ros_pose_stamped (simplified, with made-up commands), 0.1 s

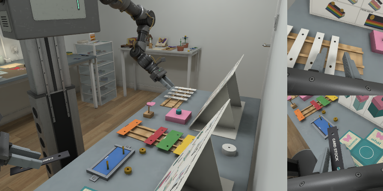R 472 -292 144, 21 76 -62, 96 -27 0, 27. L 268 521 83, 75 22 -63, 28 -96 0, 38. Base. Camera 990 -407 487, -66 65 -37, 71 70 -3
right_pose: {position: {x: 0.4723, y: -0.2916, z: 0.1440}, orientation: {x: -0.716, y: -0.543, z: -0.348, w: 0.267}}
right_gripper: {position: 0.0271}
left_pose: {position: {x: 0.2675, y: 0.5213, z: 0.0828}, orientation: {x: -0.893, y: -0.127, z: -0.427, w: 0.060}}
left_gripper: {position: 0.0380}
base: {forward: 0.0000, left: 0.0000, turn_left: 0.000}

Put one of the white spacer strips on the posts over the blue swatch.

right_pose: {position: {x: 0.4725, y: -0.2917, z: 0.1441}, orientation: {x: -0.716, y: -0.543, z: -0.348, w: 0.267}}
right_gripper: {position: 0.0225}
left_pose: {position: {x: 0.2706, y: 0.5224, z: 0.0787}, orientation: {x: -0.894, y: -0.127, z: -0.426, w: 0.060}}
